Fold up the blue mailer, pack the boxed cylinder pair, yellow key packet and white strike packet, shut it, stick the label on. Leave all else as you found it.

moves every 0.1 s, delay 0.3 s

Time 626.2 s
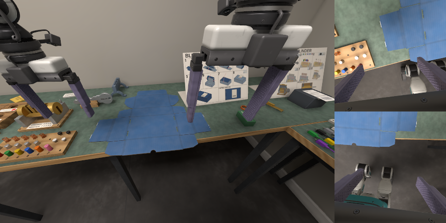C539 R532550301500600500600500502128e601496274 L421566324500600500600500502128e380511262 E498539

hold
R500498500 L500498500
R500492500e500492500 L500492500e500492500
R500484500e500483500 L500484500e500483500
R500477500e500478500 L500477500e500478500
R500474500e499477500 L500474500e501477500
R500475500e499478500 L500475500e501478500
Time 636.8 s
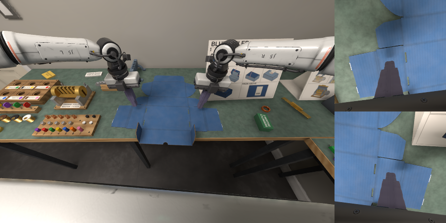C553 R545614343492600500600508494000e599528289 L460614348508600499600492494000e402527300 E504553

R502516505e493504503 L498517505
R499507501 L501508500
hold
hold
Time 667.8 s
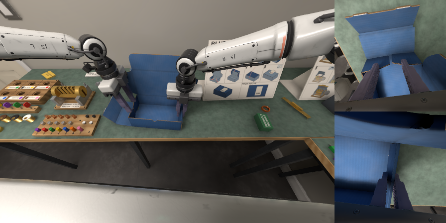C553 R518616331500600501599500488013e577518295 L460608339518598499512499599054e394519293 E504553

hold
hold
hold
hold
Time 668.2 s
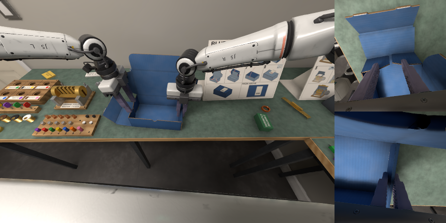C553 R519616331500600501599500488012e577518295 L460608339518598499512499599054e394519293 E504553

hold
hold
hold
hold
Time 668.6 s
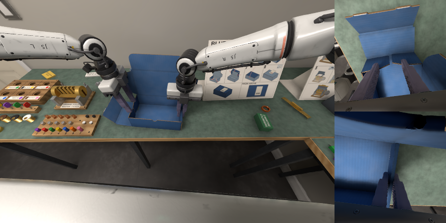C553 R519616331501600501599500488010e577518295 L460608339518598499512499599054e394519293 E504553

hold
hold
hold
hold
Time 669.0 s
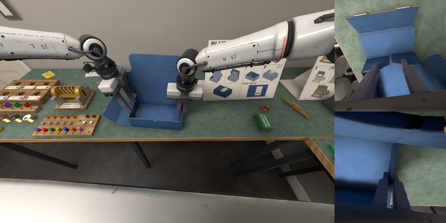C553 R519616331501600501599500488010e577518295 L460608339518598499512499599054e394519293 E504553

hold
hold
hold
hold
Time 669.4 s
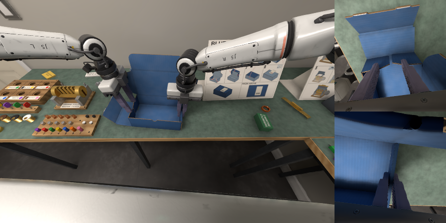C553 R519616331501600501599500488009e577518295 L460608339518598499512499599054e394519293 E504553

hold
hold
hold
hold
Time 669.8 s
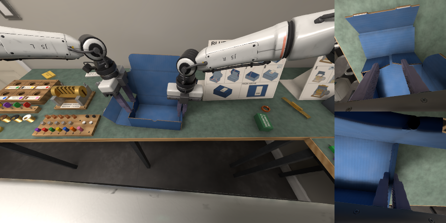C553 R519616331501600501599500488008e577518295 L460608339518598499512499599054e394519293 E504553

R497502500500501500530
hold
hold
hold
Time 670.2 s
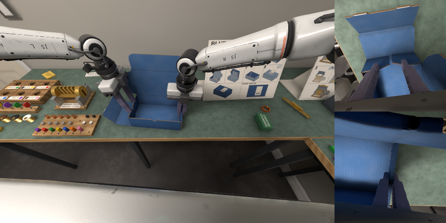C553 R519616331501600501599499488008e577518295 L460608339518598499512499599054e394519293 E504553

hold
hold
hold
R500498501499497496500
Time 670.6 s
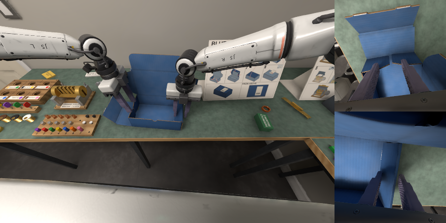C553 R518617330500600501599500487039e577518295 L460608339518598499512499599054e394519292 E504553

R499495502499493491508
R498493503500492488500
R499493503500491488516
R501495503500489489500
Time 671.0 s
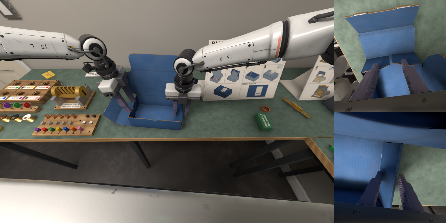C553 R518616331504600500599496490039e575518296 L460608339518598499512499599054e394519292 E504553

R502496504500486489508
R502496504501484489500
R501497504502484490508
R502497504503484490500
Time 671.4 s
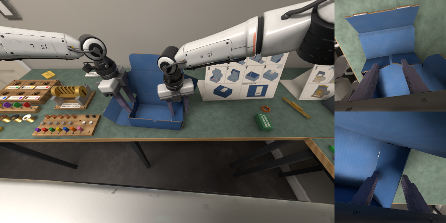C553 R518613332522598502597478506063e564517297 L460608339518598499512499599054e394519292 E504553

R502497505503484490508
R501496505504484490500e482491495
R500496504504484490508e486494496
R499496505504484493500e494497498
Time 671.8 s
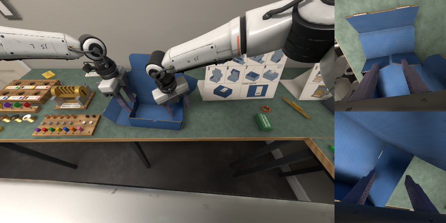C553 R519612333535593512588463528079e556515296 L460608339518598499512499599054e394519292 E504553

R499497505502484496500
R500497506501484498500
R499498506501484499500
R499499505500484499500
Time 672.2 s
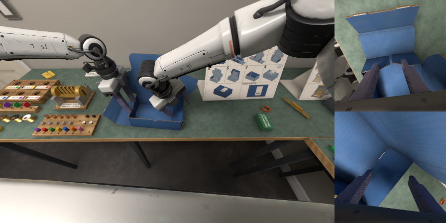C553 R518610335541587526574451546088e551513295 L460608339518598499512499599054e394519292 E504553

R498500503500484499500
R497500503500484500500
R497501502500484500500
R498503502499485500500
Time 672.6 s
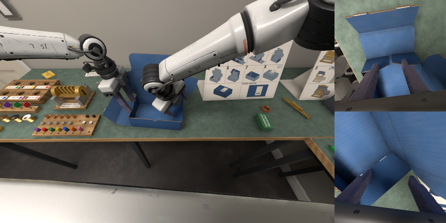C553 R517609337535586536560450563088e554510294 L460608339518598499512499599054e394519292 E504553

R500505501499486499500
R502507501500487500500
R503507500500488500500
R504505500500489500500
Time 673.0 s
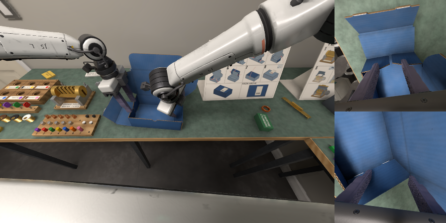C553 R516609338525587543543450575088e559508294 L460608339518598499512499599054e394519292 E504553

R505505500499490500500
R505505500499491500500
R505505500499493499500
R504505500498496499500
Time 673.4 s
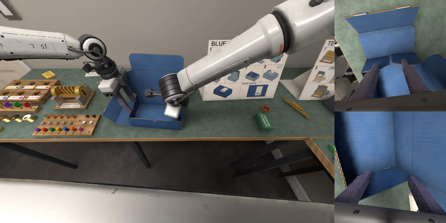C553 R517611338516586548529449581088e564507294 L460608339518598499512499599054e394519293 E504553

R504505500
R503508500
R503511500498501498500
R503514500498504494500
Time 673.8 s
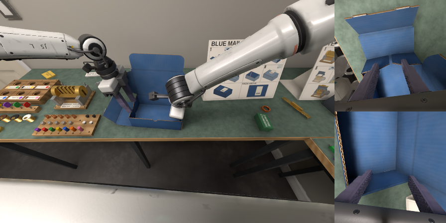C553 R518611338512586550522449583089e568506293 L460608339518598499512499599054e394519292 E504553

R503516500497508489500
R503516500496510488500
R504515500496510489500
R504515499495507494500e486517505
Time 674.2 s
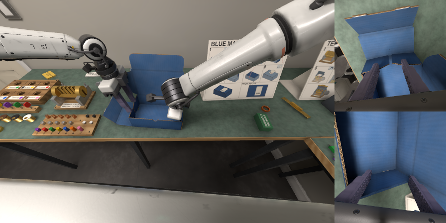C553 R518612339519584551522446581090e564507294 L460608339518598499512499599054e394519293 E504553

Re500513505
R503513498494501501500 L500506499499500501500
hold
hold
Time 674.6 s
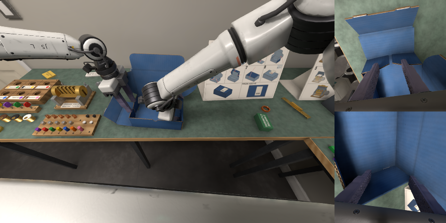C553 R518612339537579549522442578091e551511295 L460608339518598499512499599054e394519293 E504553

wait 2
R499498499495501506500
R495484499495501510500
R495475500495503511500
R497474501496505511500
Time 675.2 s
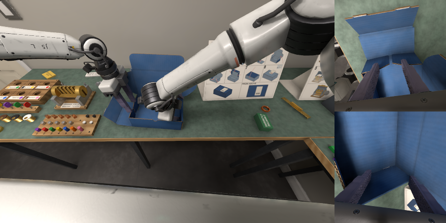C553 R518612339537579549522442578091e550512295 L460608339518598499512499599054e394519293 E504553

R497476501496505510500
R498478501496505509500 L499506499
R498486501498503506500
hold
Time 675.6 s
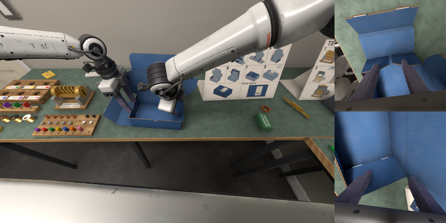C553 R516603339526586543533450580088e560506293 L460608339518598499512499599053e394519293 E504553

hold
R500501501
hold
hold
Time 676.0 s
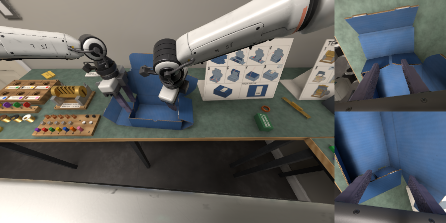C553 R515597339519590540541456580088e566503291 L460608339518598499512499599053e394519293 E504553

R500502501
hold
hold
hold
